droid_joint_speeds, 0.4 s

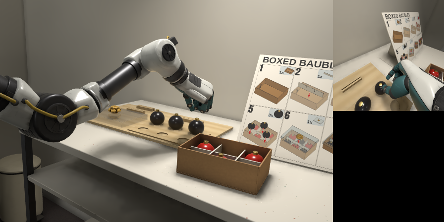R joints 52 11 67 -11 -71 71, 718 -378 104, 50 23 -84, 42 -91 0, 7, tips 15 31 124, 15 63 126, 7 43 74, -10 40 66, -21 39 60. Torso joints 289. Base. Camera -86 -769 315, 82 51 -25, 54 -84 5

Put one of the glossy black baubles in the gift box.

[0.02, -0.03, -0.12, -0.04, 0.10, 0.03, 0.87, 0.000, -0.011, 0.000, -0.002, 0.012, -0.001, 0.000, 0.000, 0.000, 0.000, 0.000, 0.000, 0.000, 0.000, 0.000, 0.000, 0.000, 0.000, 0.000]
